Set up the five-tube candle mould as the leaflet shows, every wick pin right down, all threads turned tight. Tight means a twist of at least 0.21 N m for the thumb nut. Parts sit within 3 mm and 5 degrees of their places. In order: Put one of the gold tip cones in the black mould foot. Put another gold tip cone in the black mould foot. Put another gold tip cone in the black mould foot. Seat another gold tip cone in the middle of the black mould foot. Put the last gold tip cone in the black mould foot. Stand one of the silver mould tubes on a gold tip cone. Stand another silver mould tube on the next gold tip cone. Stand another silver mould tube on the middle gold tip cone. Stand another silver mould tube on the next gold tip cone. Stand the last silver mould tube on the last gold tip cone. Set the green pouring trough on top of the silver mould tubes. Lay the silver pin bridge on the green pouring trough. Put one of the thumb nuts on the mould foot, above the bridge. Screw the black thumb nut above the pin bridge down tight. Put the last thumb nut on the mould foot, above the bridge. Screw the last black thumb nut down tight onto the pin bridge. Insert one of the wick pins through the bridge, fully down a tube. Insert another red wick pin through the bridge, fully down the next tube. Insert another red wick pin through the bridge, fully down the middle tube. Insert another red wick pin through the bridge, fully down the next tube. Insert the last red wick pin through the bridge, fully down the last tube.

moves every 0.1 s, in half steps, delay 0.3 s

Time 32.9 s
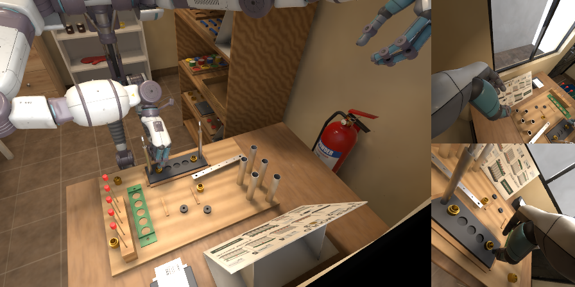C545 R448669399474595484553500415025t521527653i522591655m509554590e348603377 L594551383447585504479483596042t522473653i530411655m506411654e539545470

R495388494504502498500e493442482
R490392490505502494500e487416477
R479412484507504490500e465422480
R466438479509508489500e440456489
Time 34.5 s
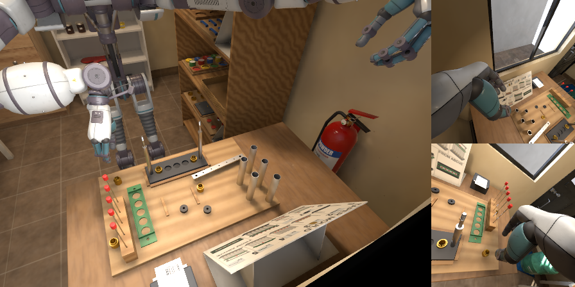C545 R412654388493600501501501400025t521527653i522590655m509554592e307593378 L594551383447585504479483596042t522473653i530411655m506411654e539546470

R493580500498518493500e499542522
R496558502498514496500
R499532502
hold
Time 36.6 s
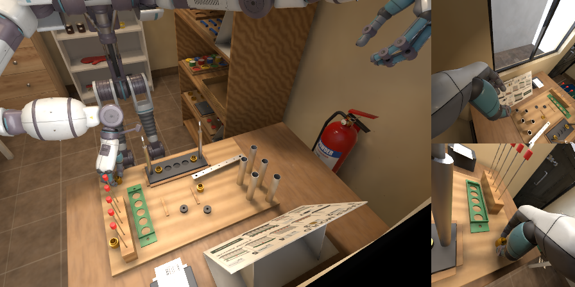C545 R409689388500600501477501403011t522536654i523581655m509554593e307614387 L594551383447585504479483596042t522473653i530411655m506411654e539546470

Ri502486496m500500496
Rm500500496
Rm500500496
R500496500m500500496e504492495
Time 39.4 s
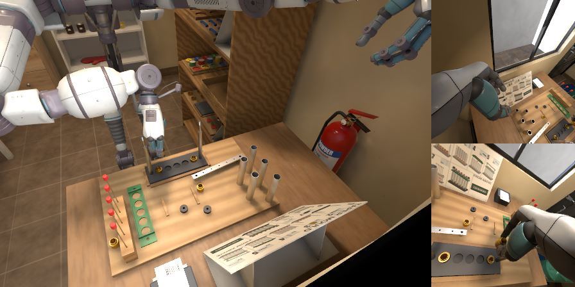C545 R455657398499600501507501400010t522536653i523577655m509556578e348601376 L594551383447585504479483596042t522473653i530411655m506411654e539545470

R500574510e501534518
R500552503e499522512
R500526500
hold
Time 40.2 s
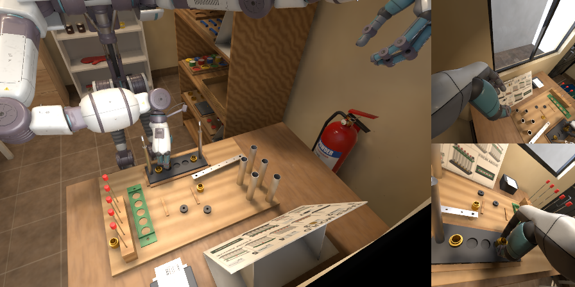C545 R457681404499600501503501400010t522536653i523577655m509556578e353615383 L594551383447585504479483596042t522473653i530411655m506411654e539546470

R500514497
R500514500
R500512500
R500508500
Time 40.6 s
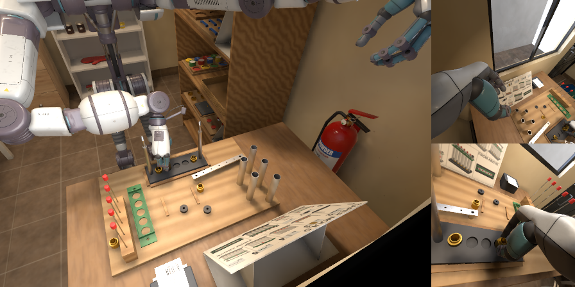C545 R456685403501600501503501400010t522536653i523577655m509556578e351617384 L594551383447585504479483596042t522473653i530411655m506411654e539546470

R500502500
hold
hold
Rt500507498i501493498
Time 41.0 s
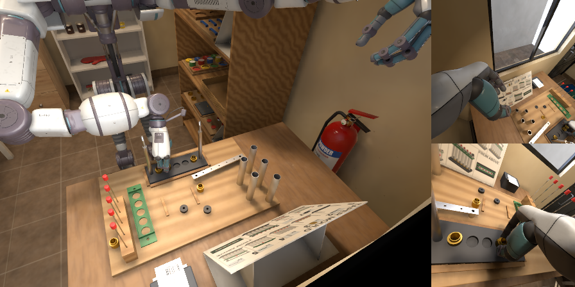C545 R456686403501600501503501400010t522536653i523577655m509556578e351618384 L594551383447585504479483596042t522473653i530411655m506411654e539546470

Rt500501500i500500501
Rt500499500i500501500
hold
Rt501499500i500501500
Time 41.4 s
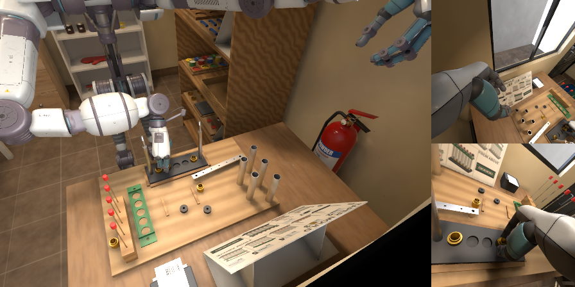C545 R456686403501600501503501400011t522535653i523577655m509556578e351618384 L594551383447585504479482596042t522473653i530411655m506411654e539546470

Ri500502500
Rt500496500i499506500m500500501
Rt500495500i499509500m500500502
Rt499496500i498509500m500498509
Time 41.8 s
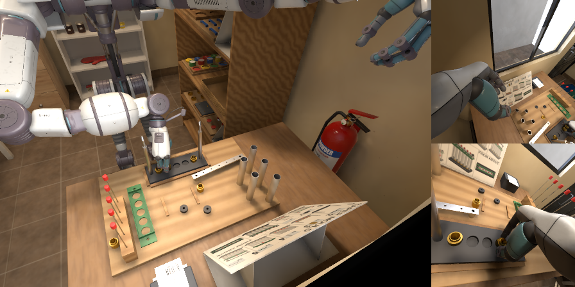C545 R456686403501600501503501400013t522533653i523578655m509556578e351618384 L594551383447585504479483596042t522473653i530411655m506411654e539546470

Rt499500500i499508500m500499510
R500492500t500499500i499507500m500499509
R500472500t500497500i499508500m500500506e504484491
R500442497t500497500i500503500m500500503e504472485
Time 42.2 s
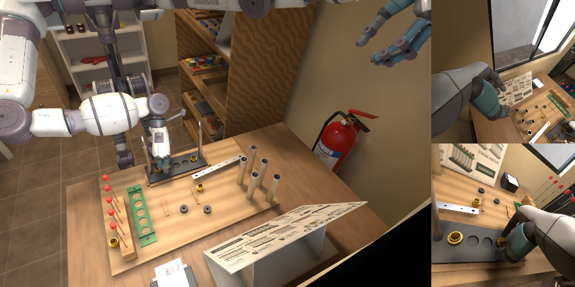C545 R456687403501600501503501400020t522529653i522586654m509554584e351618384 L594551383447585504479483596042t522473653i530411655m506411654e539546470

R499418494i500499500m500500502e499462482
R498404493500498497500i500496500e496458479
R497398488500496497500i500497500e491452476
R493400477501496498500e484450475
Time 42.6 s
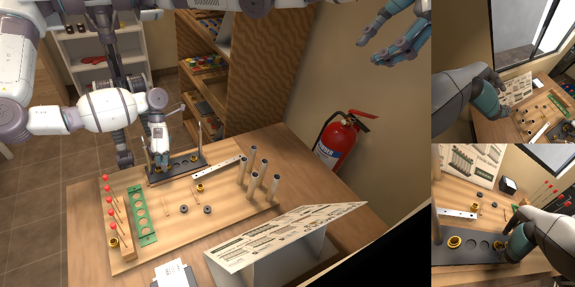C545 R456678403502600501503501400026t521527653i522593654m509554592e351615383 L594551383447585504479483596042t522473653i530411655m506411654e539546470

R493398467501496496500e477446475
R490404457502494494500e464446475
R487412445502492494500e451448478
R484420432502490491500e436448481
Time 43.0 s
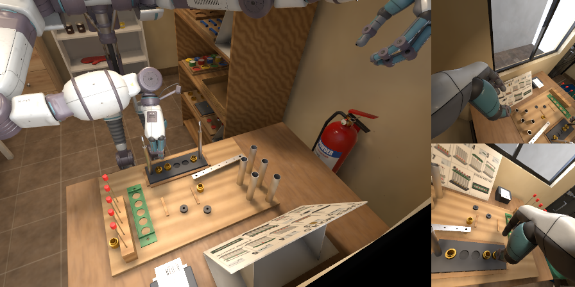C545 R455656399504600501506500400025t521527653i522590655m509554592e349605378 L594551383447585504479483596042t522473653i530411655m506411654e539545470

R480430421501488488500e421452488
R470446414501488488500e406462494
R461456410503488487500e395470503
R452470408504488485500e383476511
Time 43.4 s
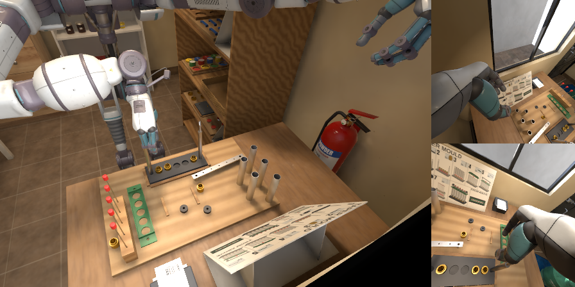C545 R453638387510600502513501401025t521527653i522590655m509554592e339594373 L594551383447585504479483596042t522473653i530411655m506411654e539545470

R444484409503486482500e379484520
R437498411503486482500e378492528
R434508412503488482500e386496534
R437512409505488484500e399494536
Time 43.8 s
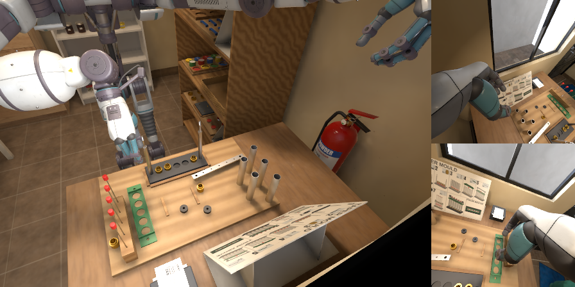C545 R445630368519598505522501402025t521527653i522590655m509554592e318587373 L594551383447585504479483596042t522473653i530411655m506411654e539545470

R441518407504490485500e416494534
R448522410503492487500
R458528417503494490500
R468542427504496491500
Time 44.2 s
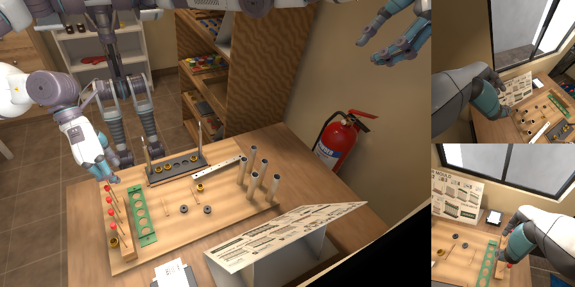C545 R432631350529595510531501405025t521527653i522590655m509554592e295585379 L594551383447585504479483596042t522473653i530411655m506411654e539545470

R476564439503496492500
R482584454502496491500
R486600466502496491500e496534512
R488606476500498493500e501534511
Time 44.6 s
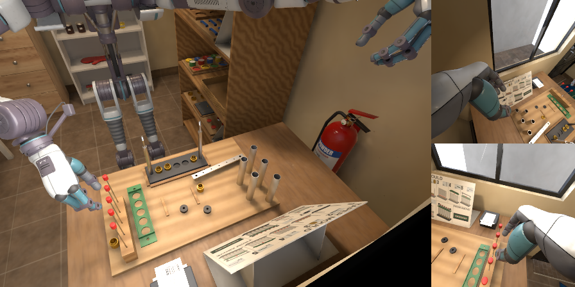C545 R424637333535593514535501406025t521527653i522590655m509554592e286585384 L594551383447585504479483596042t522473653i530411655m506411654e539545470

R494608485502498494500e507540510
R496610492501496496500e511544509
R495610496501496496500e514544508
R498592496501498496500e514538508
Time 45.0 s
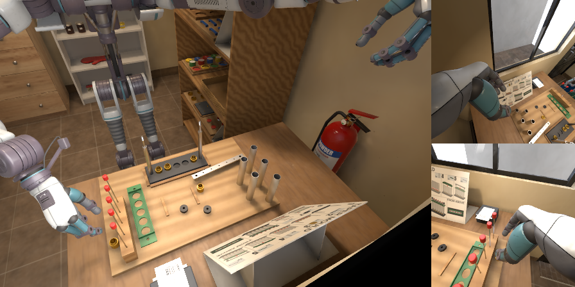C545 R422657326539591517538501408025t521527653i522590655m509554592e285591386 L594551383447585504479483596042t522473653i530411655m506411654e539546470

R500568497501498496500
R499546502
hold
hold
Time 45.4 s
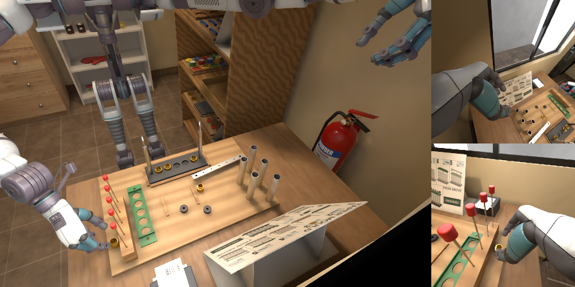C545 R421677325541589519541501409025t521527653i522590655m509554592e288599388 L594551383447585504479483596042t522473653i530411655m506411654e539546470

hold
hold
hold
R498490499496494509500
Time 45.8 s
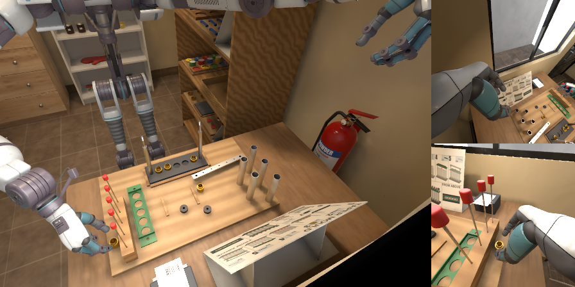C545 R421681325542589519541500409025t521527653i522590655m509554592e289602388 L594551383447585504479483596042t522473653i530411655m506411654e539545470

R492478497492490517500
R486472495487486523500
R476478495485484526500
R470488492484482528500
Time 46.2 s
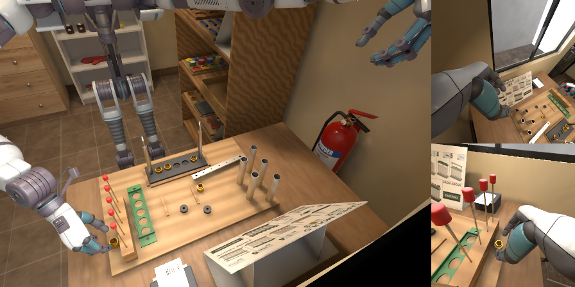C545 R421680325538591519543500410025t521527653i522590655m509554592e289601388 L594551383447585504479483596042t522473653i530411655m506411654e539546470

R466498492485482526500
R465514493486484525500
R468526496486488522500e501490496
R481526498485490519500
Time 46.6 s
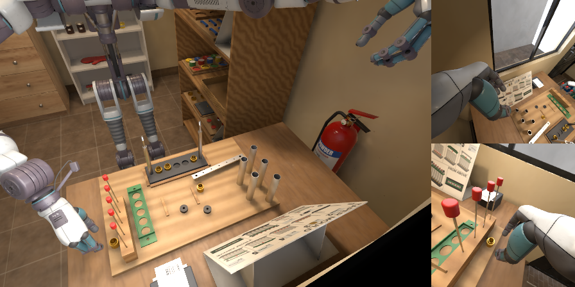C545 R415677324518598511554499416025t521527653i522590655m509554592e289595386 L594551383447585504479483596042t522473653i530411655m506411654e539545470

R490520500488490516500
R498512503493492510500
hold
hold
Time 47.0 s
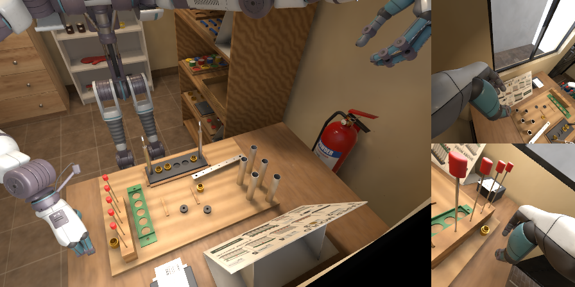C545 R408681322503600502561500421025t521527653i522590655m509554592e289593385 L594551383447585504479483596042t522473653i530411655m506411654e539546470

hold
R507482498505504494500
R517466498510506487500
R531464499513508483500
R544480501516508482500
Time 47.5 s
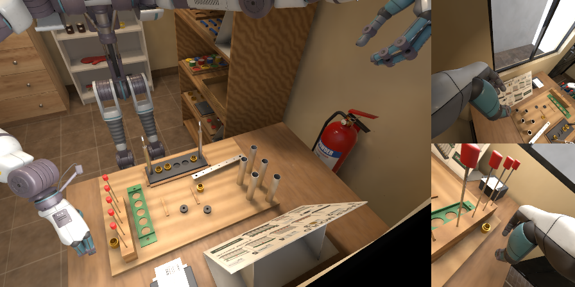C545 R408682323500600500563500423025t521527653i522590655m509554592e290593384 L594551383447585504479483596042t522473653i530411655m506411654e539546470

R547504501515510481500
R543526500513510480500
R530540503513510480500e518528503
R517536501511508483500
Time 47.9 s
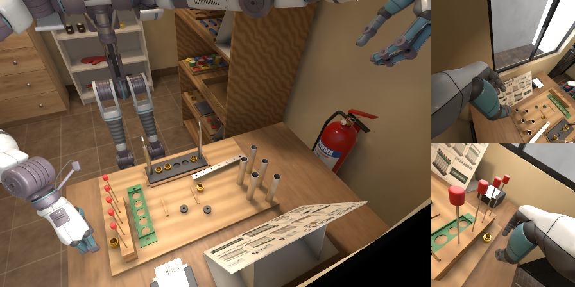C545 R415676323511599508559500419025t521527653i522590655m509554592e291593384 L594551383447585504479483596042t522473653i530411655m506411654e539545470

R507522500506506489500
hold
R500500500
hold
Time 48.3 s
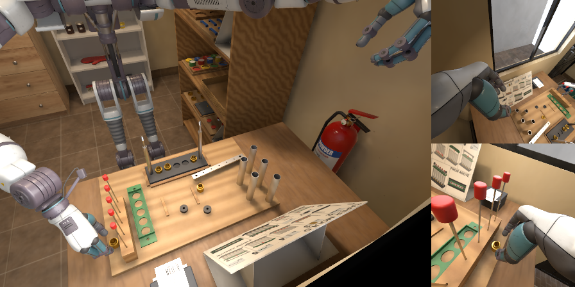C545 R422682323525595516553501415025t521527653i522590655m509554592e295598384 L594551383447585504479483596042t522473653i530411655m506411654e539545470

hold
hold
R508502506
R516506512
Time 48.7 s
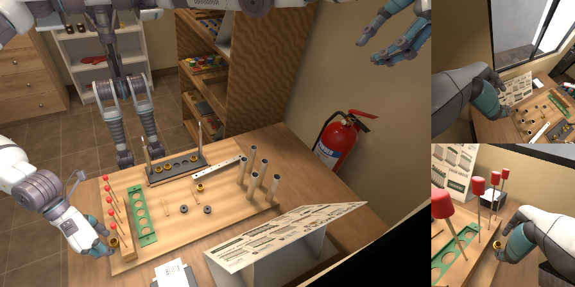C545 R422684323527595517552500415025t521527653i522590655m509554592e295600385 L594551383447585504479483596042t522473653i530411655m506411654e539545470

R514514511501500498500
R506520505t500502500i500499500
R502524501t500505500i501496500
R502524501
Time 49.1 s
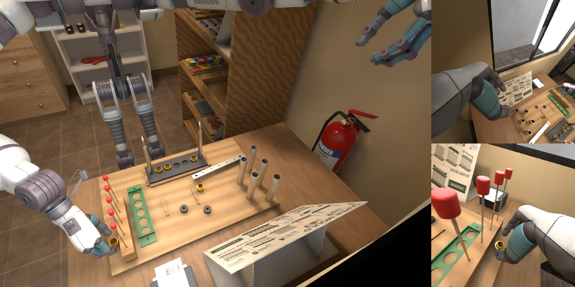C545 R424684325527595517552500415025t521527653i522590655m509554592e296600385 L594551383447585504479483596042t522473653i530411655m506411654e539545470

Rt500505500i501496500
R500506500t500504500i500496500
Rt500504500i500496500
Rt500504500i500496500
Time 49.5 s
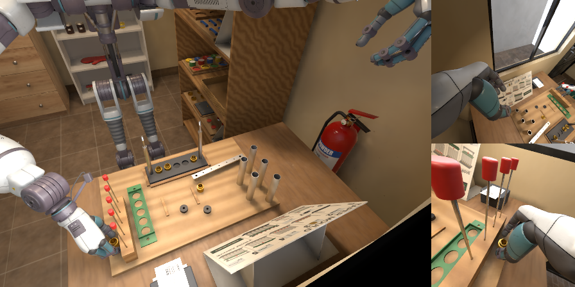C545 R425689325528594517552500415019t522530653i523587655m509554592e297603385 L594551383447585504479483596042t522473653i530411655m506411654e539545470

Rt499499500i500496500
Ri500496500
Rt500498500i501496500
Rt500503500i500499500
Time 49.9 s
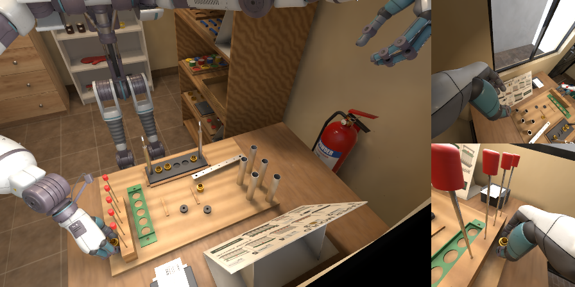C545 R425689325528595517552500415013t522535653i523582655m509554592e298603385 L594551383447585504479483596042t522473653i530411655m506411654e539545470

Rt501509498i501495498m500500498
Rt501514497i501490497m500499496
Rt501514496i502488496
Ri502487497m500500496
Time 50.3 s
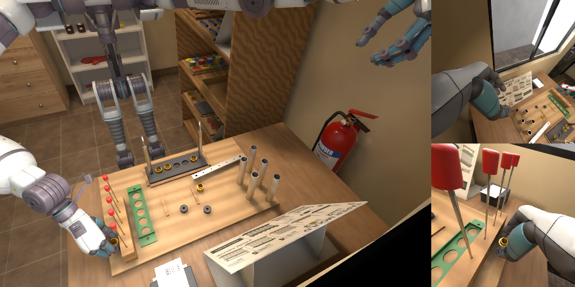C545 R425690325528595517552500415012t521533653i524578655m509554592e298603385 L594551383447585504479483596042t522473653i530411655m506411654e539545470

Rm500500496
Rt501512497m500500496
Ri502487496m500500496
hold
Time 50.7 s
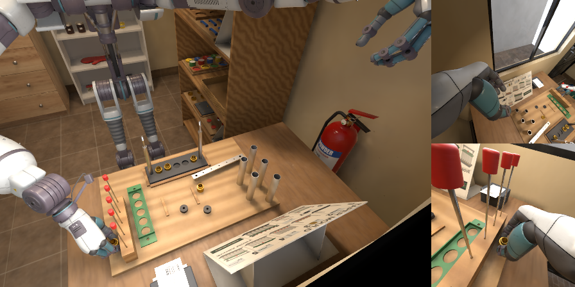C545 R425690325528595517552500415008t521537653i524578654m509553588e298604385 L594551383447585504479483596042t522473653i530411655m506411654e539545470

Rm500500496
hold
hold
R499476502m500502498
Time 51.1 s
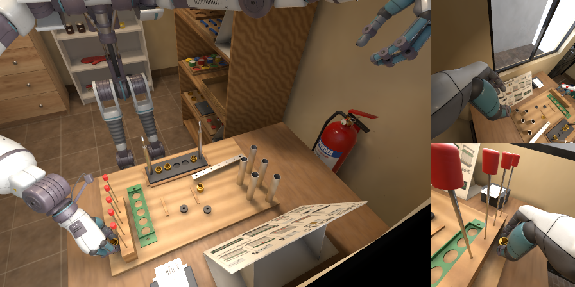C545 R425690325528595517552500415009t521536653i524578654m509554583e298604385 L594551383447585504479483596042t522473653i530411655m506411654e539545470

R499450502
R500418500e482460491
R502402501e481452488
R502388501e480450490
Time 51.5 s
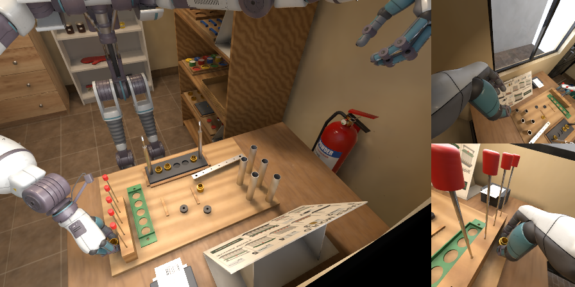C545 R425688326528595517552500415009t521536653i524577654m509554580e297603385 L594551383447585504479482596042t522473653i530411655m506411654e539545470

R501388506e482452491
R501384506500502500500e482450491
R503386510e486452492
R505388514502502501500e488456493
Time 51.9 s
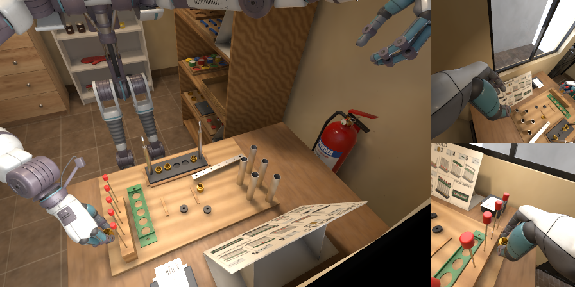C545 R425669326528595517552500415010t521536653i524577654m509555579e293594383 L594551383447585504479483596042t522473653i530411655m506411654e539545470

R505388516502504501500e489456494
R505396526500504500500e491462496
R508408536501506498500e492466497
R510438546503510500500
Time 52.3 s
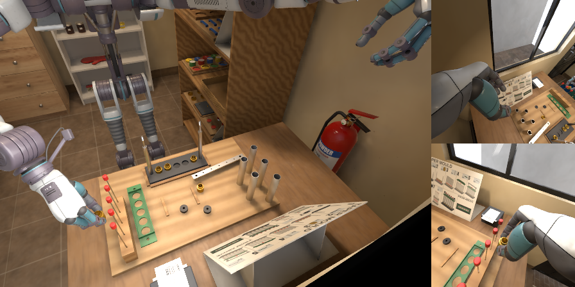C545 R425645328528595516551500414010t521536653i524577654m509555579e289584382 L594551383447585504479483596042t522473653i530411655m506411654e539545470

R516466555502510501500
R527490573500510500500
R539498590500510500500
R547504599500508500500
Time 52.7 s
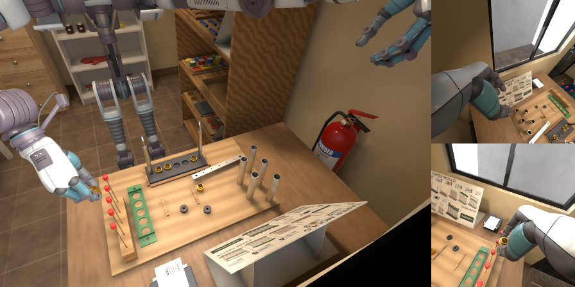C545 R427626335529594515546500411010t521536653i524577654m509555579e287578381 L594551383447585504479483596042t522473653i530411655m506411654e539545470

R555506600500506500500e549514482
R559512598
R561512595
R559520593
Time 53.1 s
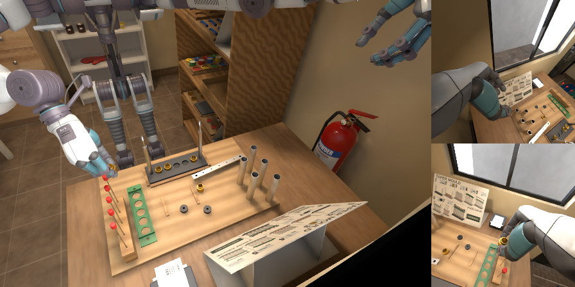C545 R434625353531594512539499408010t521536653i524577654m509555579e292581380 L594551383447585504479482596042t522473653i530411655m506411654e539545470

R558526592e575528484
R555538590502498501500e574532489
R552546587e572540495
R546558581500496500500t503513497e566548503
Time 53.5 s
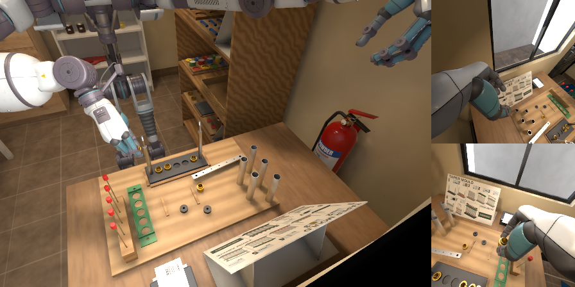C545 R446628373531594512538499408010t521536653i524577654m509555579e305586376 L594551383447585504479483596042t522473653i530411655m506411654e539546470

R543570576500494500500e558554509
R535582567e549558515
R529590555500496500500e538560519
R523598543e527562523
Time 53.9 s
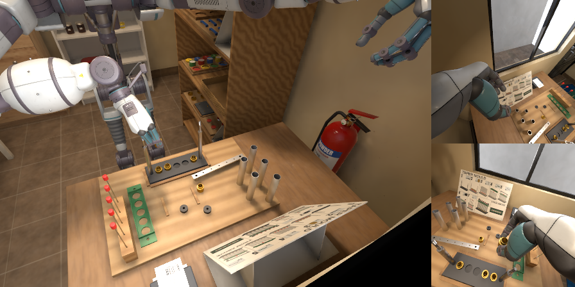C545 R457638391530595513539500408010t521536653i524577654m509555579e320594375 L594551383447585504479483596042t522473653i530411655m506411654e539546470

R518604536e519562527
R512604524e511558529
R506602515500502500500e507552528
R501584508e500542523
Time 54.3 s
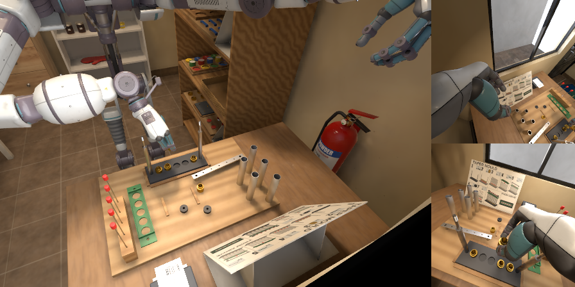C545 R464657403529595514542500409010t522536653i524577654m509555579e329607379 L594551383447585504479483596042t522473653i530411655m506411654e539546470

R500558503e498528516
R500530500e498514509
Re499506504
hold
